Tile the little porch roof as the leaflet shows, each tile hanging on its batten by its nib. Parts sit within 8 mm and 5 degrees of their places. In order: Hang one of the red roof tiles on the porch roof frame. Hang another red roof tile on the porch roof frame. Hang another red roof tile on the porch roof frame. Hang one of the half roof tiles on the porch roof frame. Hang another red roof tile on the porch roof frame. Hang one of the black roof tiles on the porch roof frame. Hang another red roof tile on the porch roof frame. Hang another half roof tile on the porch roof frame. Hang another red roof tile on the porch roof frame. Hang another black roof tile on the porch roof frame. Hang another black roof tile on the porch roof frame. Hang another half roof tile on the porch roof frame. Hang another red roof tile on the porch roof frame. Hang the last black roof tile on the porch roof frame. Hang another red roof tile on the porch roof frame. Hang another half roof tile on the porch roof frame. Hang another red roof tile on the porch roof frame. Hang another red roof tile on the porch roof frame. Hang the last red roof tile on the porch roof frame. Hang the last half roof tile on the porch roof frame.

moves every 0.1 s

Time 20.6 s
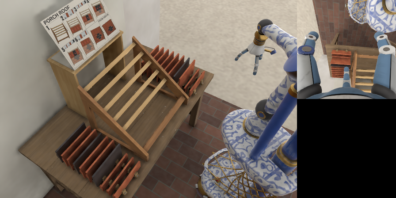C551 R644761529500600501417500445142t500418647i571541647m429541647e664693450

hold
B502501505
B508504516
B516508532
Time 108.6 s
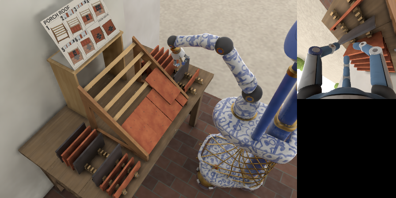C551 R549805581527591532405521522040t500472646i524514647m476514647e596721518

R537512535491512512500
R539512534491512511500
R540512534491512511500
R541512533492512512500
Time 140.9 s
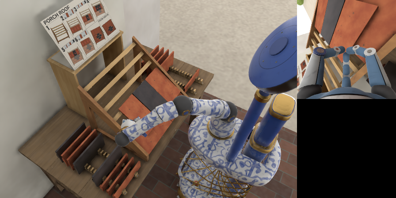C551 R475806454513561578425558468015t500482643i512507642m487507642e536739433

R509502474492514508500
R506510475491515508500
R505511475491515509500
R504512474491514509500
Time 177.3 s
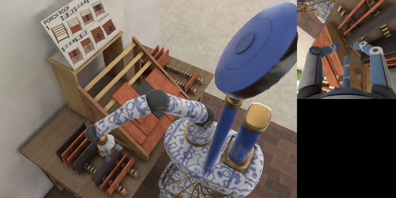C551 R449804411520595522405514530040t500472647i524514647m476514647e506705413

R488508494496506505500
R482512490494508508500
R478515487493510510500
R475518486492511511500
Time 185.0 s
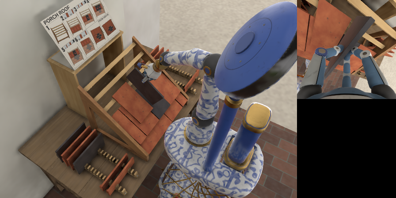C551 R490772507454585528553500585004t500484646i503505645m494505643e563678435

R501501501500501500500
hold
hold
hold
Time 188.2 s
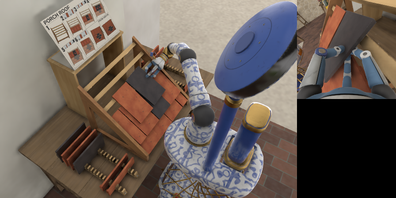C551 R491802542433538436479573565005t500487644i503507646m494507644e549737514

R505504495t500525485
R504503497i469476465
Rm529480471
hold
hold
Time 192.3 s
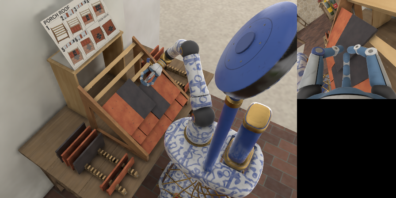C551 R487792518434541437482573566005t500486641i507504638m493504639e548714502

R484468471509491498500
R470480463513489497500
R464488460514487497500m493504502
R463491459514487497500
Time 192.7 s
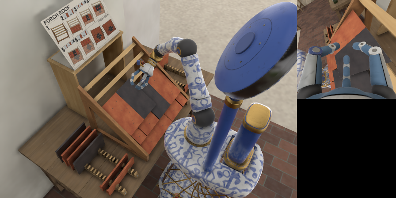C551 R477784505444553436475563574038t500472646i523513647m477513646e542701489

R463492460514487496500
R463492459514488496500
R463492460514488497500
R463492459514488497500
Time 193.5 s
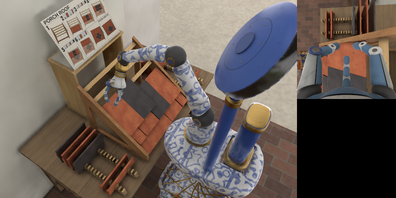C551 R445779468475583450449532580040t500472646i524514647m476514646e527693466

R463496459514488497500
R463500459515488497500
R464507459515488497500
R464513459514488497500
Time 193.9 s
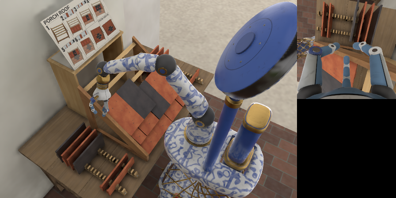C551 R432779453485592464437520575040t500472646i524514647m476514646e516697456

R465519461513489498500
R467525463513489498500
R470531465512490498500
R472536468511491498500
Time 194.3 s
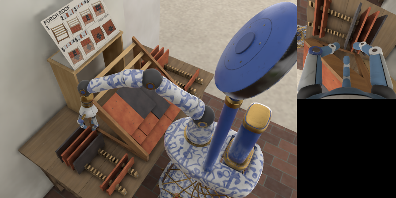C551 R417791436495598481425508566040t500472646i524514647m476514646e500708446

R474540471510491498500
R476542473509492499500
R478544474509492499500
R480543478508493499500
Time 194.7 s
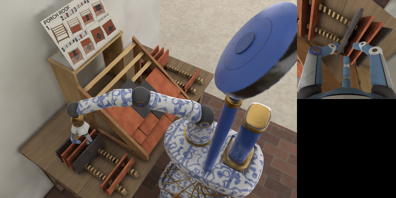C551 R407809424499600495418502557040t500472646i524514647m476514646e488726435

R484541483506495499500
R489536489504496500500
R494527494503498500500
R497517497
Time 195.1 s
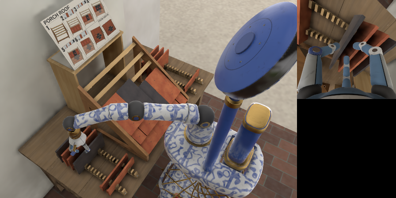C551 R403822420500600501415500553040t500472646i524514647m476514646e482744429

R499508500
hold
R500500500
R500500500
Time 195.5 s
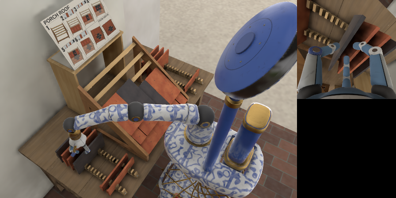C551 R402824420500600501415500553040t500472646i524514647m476514646e482745429

R500503500500499500500t500503500i496498500m503498500
R500512501t500505500i495497500m504498500
R500521500499500500500i495497500m504498500
R500523500t500505500i495497500m504498500
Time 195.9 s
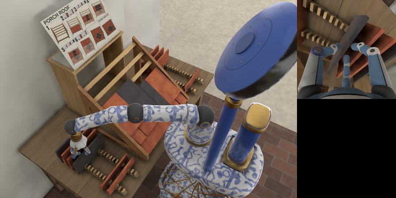C551 R402829420500600500415500553031t500476646i520511647m479512646e481748429

R500517500t500504500i495497500m504497500
R500509500t500504500i495497499m504497500
R500503500t500505500i495497499m504497500
Ri495497500m504498500
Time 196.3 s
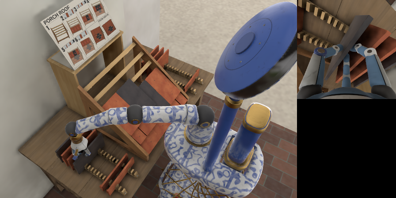C551 R402834420500600500415500553020t500481646i514508646m484509647e481751429

Rt500505500i496498500m504498500
Rt500499500i495497500m504498500
Rt500499500i495496500m505497500
Ri494496499m500500499
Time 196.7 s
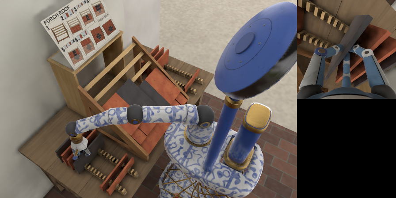C551 R402834420500600500415500553014t500482647i510507648m488507647e481751429

Ri494496499m499500500
Rt500504498i495496497m504498498
Rt500516492i482488486m519489488
Rt500526485i471482473m531482476
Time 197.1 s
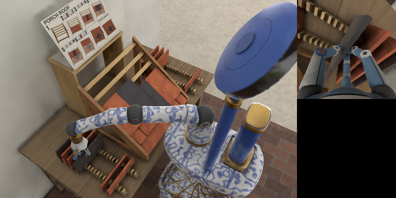C551 R402834420500600500415500553005t500483646i505505646m493505644e481751429

Rt500531480i468479466m531481471
Ri469480468m530481471
hold
Rt500529481i468480467
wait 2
R501491502494500505500
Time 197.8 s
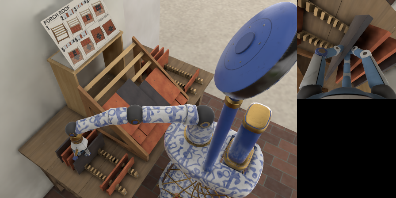C551 R402834420499600499415500553004t500484646i504505645m494505644e481751429

R501483503487500509500
R502480503484500510500
R502481502483500510500
R502482502483500510500
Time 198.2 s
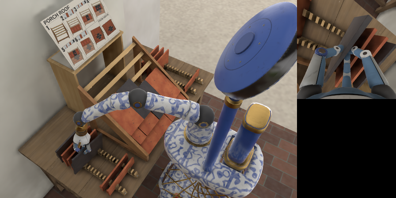C551 R402827420485596476415500553004t500484646i504505645m494505644e485734440

R502479503484500510500
R502472502487500508500
R502463502490500506500
R503453502492501505500
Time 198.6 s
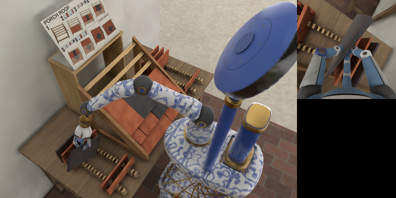C551 R403815421475588461415499553004t500484646i504505645m494505644e490725452

R504447504493502504500
R506444507495502503500i469479468
R508444508497503501500
R510445509498504500500
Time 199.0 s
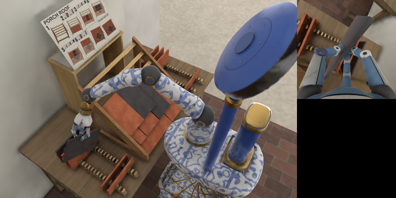C551 R405795423470585457417499556004t500484646i504505645m494505644e499712455

R511445509499504500500
R512446511500505500500
R513447513500506500500
R517449516500508499500
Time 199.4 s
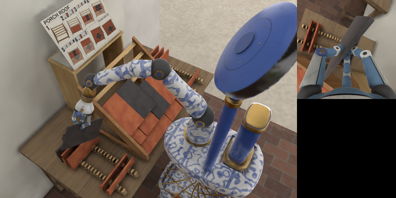C551 R409773427466584459422499562004t500484646i504505645m494505644e510700454

R521451520500509499500
R525455523500511500500
R528459526500512500500
R531466530499514500500
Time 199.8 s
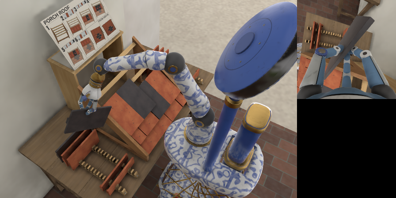C551 R421753438459584465434499575004t500484646i504505645m494505644e524690452

R534474533499516499500
R538486535500517499500
R539496536500518499500
R540503538500519500500
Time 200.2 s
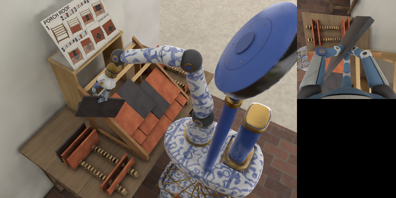C551 R436749453452584476455500590004t500484646i504505645m494505644e541682447

R539505538500519500500
R539506536500518499500
R539507536500518499500
R539508537500518499500
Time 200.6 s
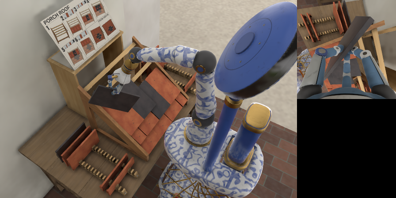C551 R452752470447584489481500598004t500484646i504505645m494505644e554679441

R540508537500518499500
R539507536500518499500
R539507536500518499500
R539507537500518499500
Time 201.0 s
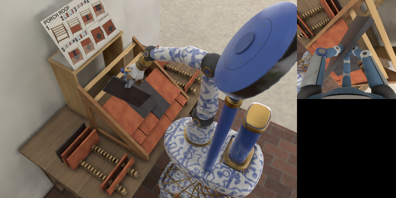C551 R468756486446584503507501600004t500484646i504505645m494505644e561678436

R538507537500519499500
R538507536500518499500
R538508537501518500500
R538510537501518500500
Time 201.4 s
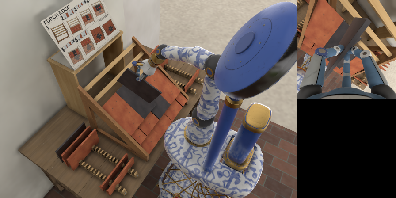C551 R484760502449584517533501594004t500484646i503505645m494505644e565678434

R536512535500518499500
R528517530500515499500
R519521524500511499500
R510520516500507499500
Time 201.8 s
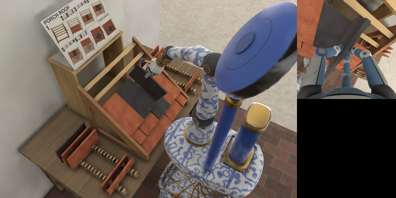C551 R494769514454585527551501586004t500484646i503505645m494505644e563678437

R504515509
R501507503
hold
R501498500
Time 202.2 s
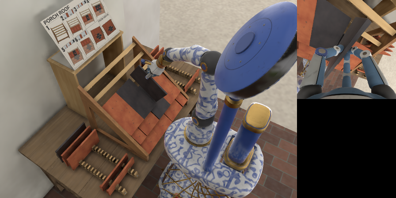C551 R495772515455585527552500585004t500484646i503505645m494505644e561678440

hold
R500499501
R494503504501498500500
R490508507502497499500
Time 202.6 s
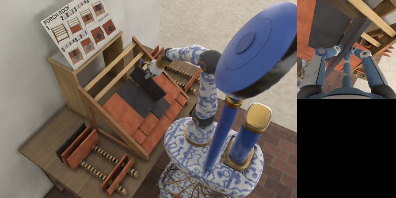C551 R493773517454585528551499586004t500484646i503505645m494505644e560678441

R490510506
R495509505499498500500
R502505508494495503500
R508501514490493507500
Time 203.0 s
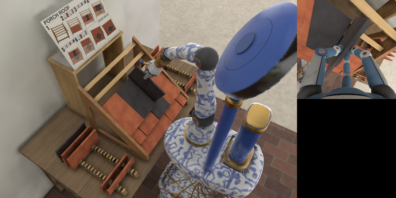C551 R492777519453585523547502588004t500484646i503505645m494505644e556679447

R509502519488491509500
R508502520488490509500
R507504520487490509500
R507506521487491509500
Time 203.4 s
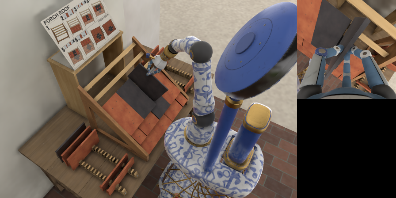C551 R495778526442581501534523591004t500484646i503505645m494505644e553683461

R507508523487491508500
R506511525487491508500
R505515526487491509500
R503518526487491509500
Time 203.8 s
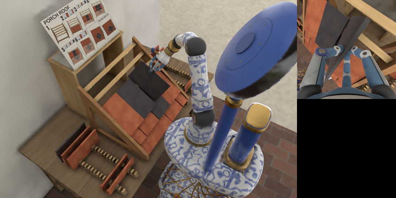C551 R498783537433571476515545588004t500485645i504505645m494505644e551694482

R500520525487491509500
R498522524487491508500
R496525523487491508500i469479467
R494527521488491509500
